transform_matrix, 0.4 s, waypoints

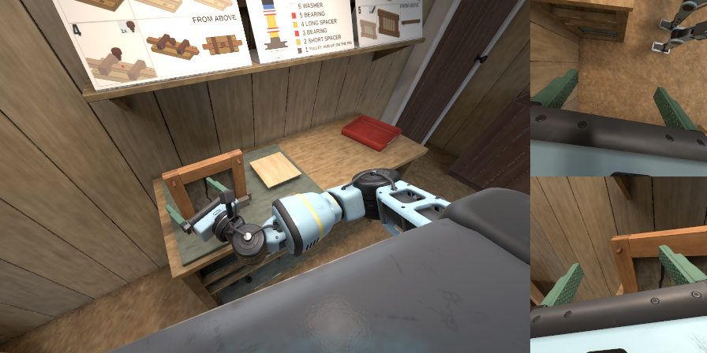R 464 40 271, 87 50 0, 50 -87 0, 110. L 379 418 325, 9 -30 -95, -100 -5 -8, 110. Base. Head -20 45. Camera 96 -28 659, 67 -24 -71, -34 -94 0
right matrix: -0.005 0.495 0.869 0.464 0.001 -0.869 0.495 0.040 1.000 0.004 0.003 0.271; gripper: 0.110
left matrix: 0.021 -0.996 0.092 0.379 -0.952 -0.048 -0.301 0.418 0.304 -0.081 -0.949 0.325; gripper: 0.110
base: 0.000 0.000 0.000
head: -0.349 0.784

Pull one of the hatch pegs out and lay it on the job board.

right matrix: -0.008 0.495 0.869 0.464 0.001 -0.869 0.495 0.040 1.000 0.004 0.006 0.272
left matrix: 0.176 -0.983 0.050 0.428 -0.954 -0.182 -0.237 0.323 0.242 -0.006 -0.970 0.295
head: -0.347 0.784
